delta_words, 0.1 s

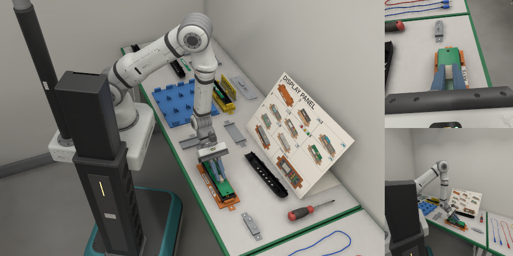R 106 1062 808, 32 59 -75, -92 0 -39, 13. Base. Camera 1127, 0 70 71, 100 0 0

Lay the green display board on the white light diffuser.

R down 6 tipaway 1 tipleft 1 close 12 B500500500
